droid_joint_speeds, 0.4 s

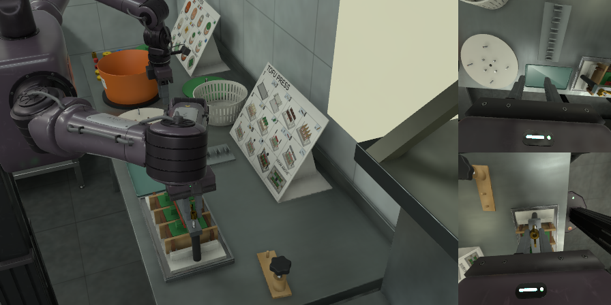R joints 103 54 -119 130 -71 -6 74, 344 -201 189, 1 0 -100, -100 1 -1, 17. L joints 121 66 -131 117 -74 5 -44, 409 320 231, 0 0 -100, 0 -100 0, 40. Torso joints 884. Base. Camera 124 -1076 1008, 28 77 -58, 94 -35 -2

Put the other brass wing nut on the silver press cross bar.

[-0.03, -0.01, -0.01, -0.01, 0.02, -0.03, -0.01, 0.93, 0.00, 0.01, 0.00, 0.01, 0.00, 0.00, 0.00, 0.64, 0.000, 0.000, 0.000, 0.000]
